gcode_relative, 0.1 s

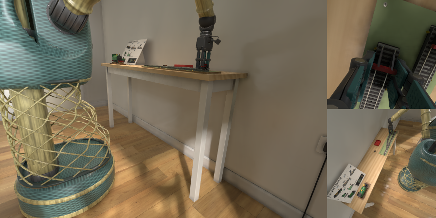R 666 -485 836, -1 0 -100, -100 -2 1, 31. Base. Camera -78 -1081 855, 59 75 -29, 79 -61 4

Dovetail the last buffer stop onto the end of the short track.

G91 G1 X0.3 Y0.0 Z-2.5 A0.0 B0.0 C0.0 S0.4
